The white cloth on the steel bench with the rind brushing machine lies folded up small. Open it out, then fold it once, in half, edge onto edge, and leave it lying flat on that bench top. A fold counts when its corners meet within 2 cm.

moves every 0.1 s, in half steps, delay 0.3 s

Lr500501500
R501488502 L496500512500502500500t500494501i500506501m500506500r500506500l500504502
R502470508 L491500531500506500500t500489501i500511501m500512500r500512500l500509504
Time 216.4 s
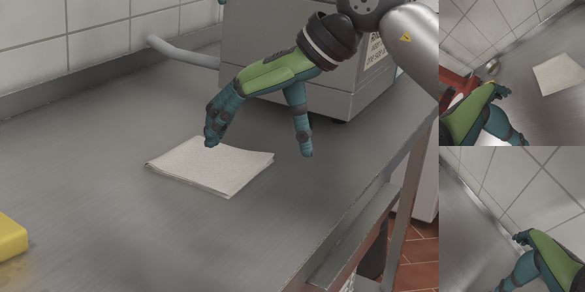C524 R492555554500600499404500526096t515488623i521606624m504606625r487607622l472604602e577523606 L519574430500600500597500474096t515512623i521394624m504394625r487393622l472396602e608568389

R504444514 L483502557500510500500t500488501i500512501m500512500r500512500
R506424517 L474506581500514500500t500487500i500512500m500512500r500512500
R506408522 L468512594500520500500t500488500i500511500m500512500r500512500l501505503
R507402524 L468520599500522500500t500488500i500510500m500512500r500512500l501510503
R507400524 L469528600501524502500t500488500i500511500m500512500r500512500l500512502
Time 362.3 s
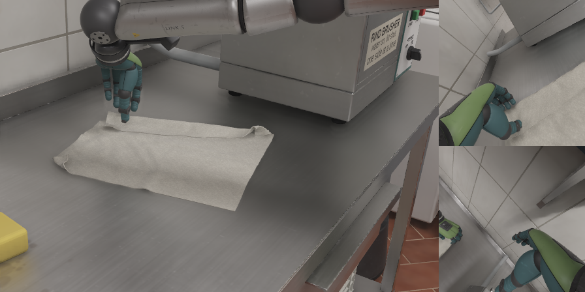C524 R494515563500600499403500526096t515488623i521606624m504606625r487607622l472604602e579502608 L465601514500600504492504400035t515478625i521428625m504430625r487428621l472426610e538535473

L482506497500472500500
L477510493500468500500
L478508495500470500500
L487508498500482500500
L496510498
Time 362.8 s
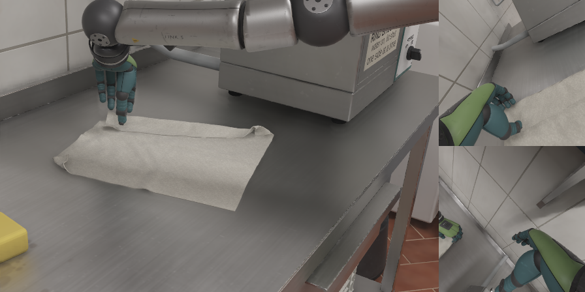C524 R494515563500600499403500526096t515488623i521606624m504606625r487607622l472604602e579502608 L462602514500600503505503400036t515479625i521428625m504428625r487427621l472426610e539542468

L500512500
L500512500
L500506500
L500504500
Lt500497500i500502500m500503500r500502500l500502500
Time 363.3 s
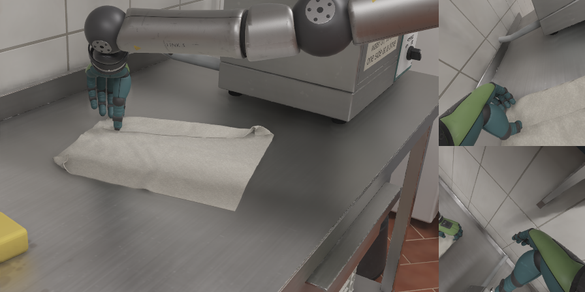C524 R494515563500600499403500526096t515488623i521606624m504606625r487607622l472604602e579502608 L460605513500600503516503401036t515479625i521428625m504428625r487427621l472426610e540545466

Lt500495499i500501500m500501499r500506500l500505500
Lt500491498i500503499m500502499
Lt501488497i500505499m500503499l501504500
Lt501490498
Lr500501500
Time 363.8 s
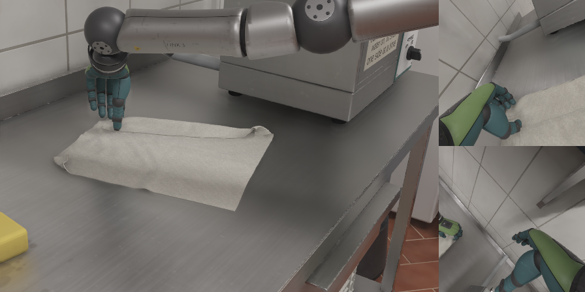C524 R494515563500600499403500526096t515488623i521606624m504606625r487607622l472604602e579502608 L460605513500600503516503401032t515476624i521429625m504430625r487431621l472429610e540544467

Lt500496500i500502500m500502500r500502500l500502500
L500498500i500502500
Lt500497500i500502500m500502500r500502500l500502500
Li500503500m500502500r500503500l500502499
Lt500497499m500503500l500503500
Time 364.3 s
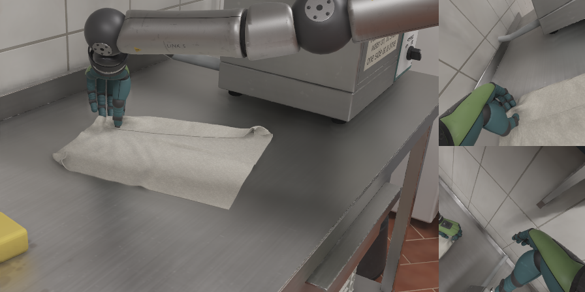C524 R494515563500600499403500526096t515488623i521606624m504606625r487607622l472604602e579502608 L460605513500600503516503401016t516464622i521434624m504433624r487434621l473433610e540544467

Li500503500r500502500
Lt500498500m500502500r500502500l500502500
Lt500498500
Li500502500m500502500r500502500l500502500
Lt500498500m500502500r500502500l500502500
Lt500498500i500502500m500502500r500502500
Lt500497500m500502500r500502500l500502500
Li500502500m500502500r500502500l500502500
